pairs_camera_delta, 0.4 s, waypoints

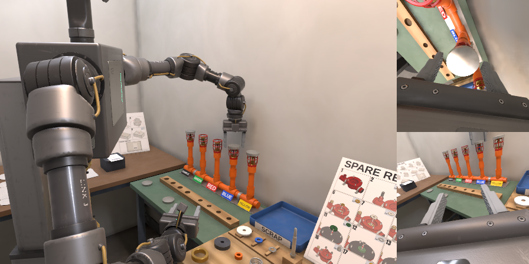R -38 256 931, 19 -25 95, 98 5 -18, 66. L 173 63 1356, 0 97 26, 100 1 -3, 73. Base. Camera 668, 1 -97 -25

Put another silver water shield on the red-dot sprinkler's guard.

R: rotation rx=+0.0 ry=+0.1 rz=+0.0 | L: position x=+0 y=-13 z=-3 rotation rx=+0.1 ry=+0.0 rz=+0.0 | base forward=+0 left=+0 turn_left=+0.0
